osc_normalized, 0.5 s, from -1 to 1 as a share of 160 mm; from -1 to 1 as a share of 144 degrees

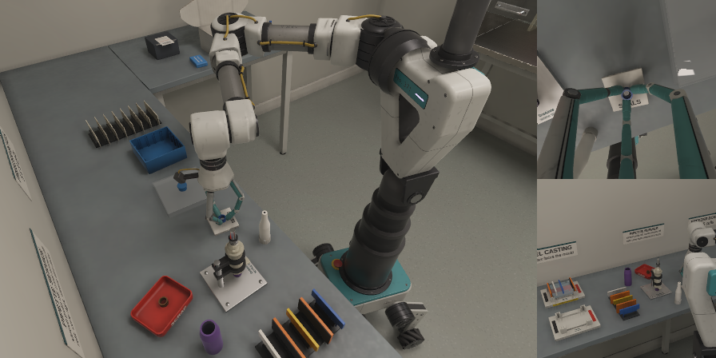R 498 -54 20, 0 0 -100, -55 -83 0, 14, tips 0 -12 199, 11 7 199, -12 7 199. Camera 529 512 732, -19 -68 -71, -96 26 1

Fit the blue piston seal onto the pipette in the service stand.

[-0.003, 0.022, 0.158, -0.001, -0.003, 0.005, 0.99, 0.000, 0.000, 0.000, 0.000, 0.000, 0.000, 0.000, 0.000, 0.000]
